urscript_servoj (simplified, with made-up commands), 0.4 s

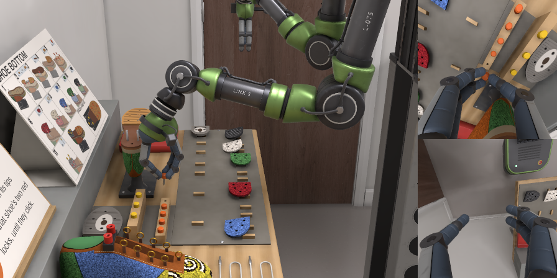R joints 41 -5 133 -30 -98 -142, 303 -490 244, 0 0 -100, 3 100 0, 65, tips 0 -41 146, 12 40 146, -12 40 146. L joints -13 4 98 -22 -70 -143, 537 149 103, -3 -2 -100, 93 37 -4, 3, tips 0 10 145, 12 -11 147, -12 -9 147. Torso joints 780. Base. Camera 424 1307 710, 0 -91 -41, -100 1 -1
right: servoj([0.7221, -0.0945, 2.3154, -0.5247, -1.7049, -2.4716])
right: rq_move(124)
right: set_thumb([0.000, -0.041, 0.146])
right: set_index([0.012, 0.040, 0.146])
right: set_middle([-0.012, 0.040, 0.146])
left: servoj([-0.2288, 0.0733, 1.7019, -0.3753, -1.2286, -2.5036])
left: rq_move(248)
left: set_thumb([0.000, 0.010, 0.145])
left: set_index([0.012, -0.011, 0.147])
left: set_middle([-0.012, -0.009, 0.147])
set_torso([0.780])
set_base([0.000, 0.000, 0.0000])

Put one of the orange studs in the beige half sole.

right: servoj([0.7217, -0.0941, 2.3143, -0.5250, -1.7048, -2.4711])
right: rq_move(125)
right: set_middle([-0.012, 0.041, 0.146])
left: servoj([-0.2644, 0.1792, 1.8957, -0.3774, -1.5272, -2.5793])
left: rq_move(255)
left: set_thumb([0.000, 0.007, 0.144])
left: set_index([0.012, -0.009, 0.146])
left: set_middle([-0.012, -0.007, 0.146])
